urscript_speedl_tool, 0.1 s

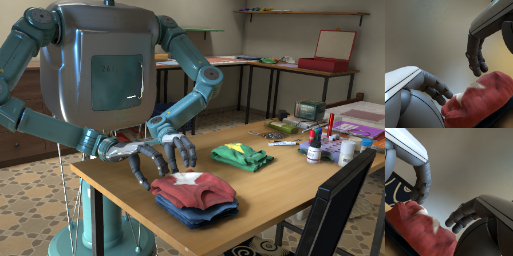R -78 383 851, 64 67 -38, 52 -74 -43, 67, tips 15 6 124, 21 88 125, 4 88 125. L -9 383 912, 29 67 -68, -36 74 57, 67, tips 15 -6 124, 22 -88 126, 4 -88 125. Base. Camera 440, 1 28 96, 100 -4 0

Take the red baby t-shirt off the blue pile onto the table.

speedl(in_tool([-0.010, -0.008, 0.023, -0.09, 0.02, 0.00]), a=5) # right
rq_move(70) # right
set_thumb([0.000, 0.000, 0.000]) # right
set_index([0.000, 0.000, 0.000]) # right
set_middle([0.000, 0.000, 0.000]) # right
speedl(in_tool([0.000, 0.014, 0.019, 0.00, 0.00, 0.00]), a=5) # left
rq_move(69) # left
set_thumb([0.000, 0.000, 0.000]) # left
set_index([0.000, 0.000, 0.000]) # left
set_middle([0.000, 0.000, 0.000]) # left
set_base([0.000, 0.000, 0.00])
